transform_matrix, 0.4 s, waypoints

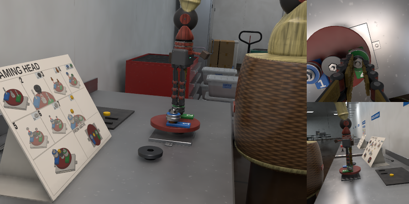R 392 9 117, 0 -1 -100, -25 -97 1, 16. Camera 264 1150 373, 19 -95 -23, -98 -20 5
matrix: 0.968 -0.250 0.002 0.392 -0.250 -0.968 -0.008 0.009 0.004 0.007 -1.000 0.117; gripper: 0.016

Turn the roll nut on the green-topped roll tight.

matrix: 0.360 -0.933 0.005 0.394 -0.933 -0.360 -0.003 0.013 0.005 -0.004 -1.000 0.117; gripper: 0.007
